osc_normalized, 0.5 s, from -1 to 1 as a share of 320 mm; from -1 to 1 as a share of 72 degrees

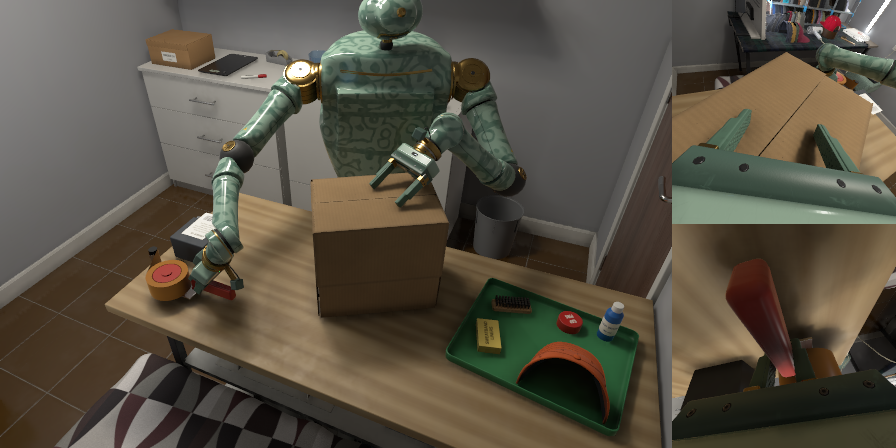R 548 -481 41, -19 -47 -86, 92 -40 1, 22. L 478 -4 289, 51 -68 -52, -80 -59 0, 88. Base. Camera 1455 -67 919, -80 -5 -60, -5 100 -2

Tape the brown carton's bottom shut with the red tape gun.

[-0.046, -0.002, 0.367, 0.179, -0.242, -0.181, 1.00, 0.000, 0.000, 0.000, 0.000, 0.000, 0.000, -0.60, 0.000, 0.000, 0.000]
